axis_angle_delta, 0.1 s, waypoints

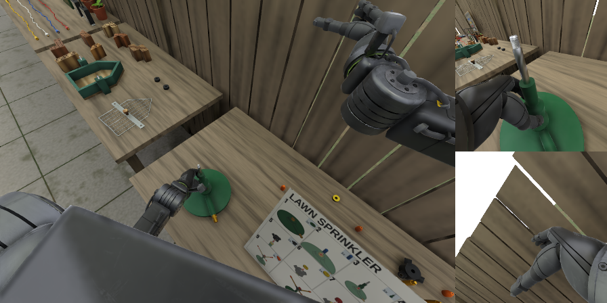R 567 -33 600, 68 73 1, 73 -68 5, 81, tips 13 -10 103, 18 89 104, 3 90 105, -11 90 102, -24 88 86. L 390 212 94, 29 -41 -86, -80 -61 2, 31, tips 13 -16 104, 20 -59 105, 5 -60 105, -9 -35 47, -18 -35 43. Base. Camera 120 23 769, 52 18 -83, 33 -94 0

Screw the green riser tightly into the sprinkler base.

right position: 0.0 0.0 -0.1
left position: 0.1 -0.1 -1.6; rotation: -0.08 1.00 0.00 2.1; gripper: 1.7; thumb: 0.1 -1.7 -0.4; index: -0.1 0.8 -0.2; middle: 0.0 1.0 -0.3; ring: 0.0 0.0 0.0; little: 0.1 0.1 0.0
base: 0.0 0.0 0.0
